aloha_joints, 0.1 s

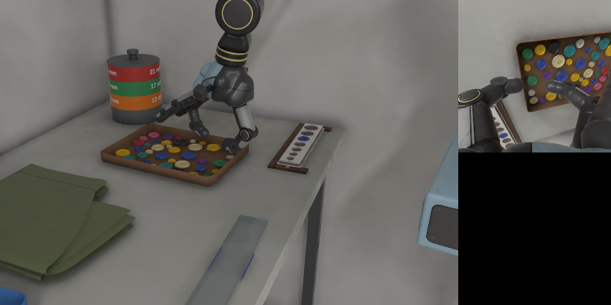R joints 8 23 15 128 -19 20 25, 612 42 74, 20 1 -98, 98 -6 20, 35, tips 0 -31 157, 30 124 157, 0 28 160, -30 122 160. Torso joints 436. Base. Camera 107 836 479, 46 -78 -42, -86 -51 0
[0.147, 0.400, 0.260, 2.227, -0.336, 0.341, 0.445, 0.23, 0.000, -0.031, 0.157, 0.030, 0.124, 0.157, 0.000, 0.028, 0.160, -0.030, 0.122, 0.160, 0.436, 0.000, 0.000, 0.000]

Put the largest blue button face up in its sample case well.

[0.224, 0.482, 0.331, 2.100, -0.353, 0.463, 0.264, 0.23, 0.000, -0.030, 0.157, 0.030, 0.125, 0.157, 0.000, 0.028, 0.160, -0.030, 0.125, 0.156, 0.436, 0.000, 0.000, 0.000]
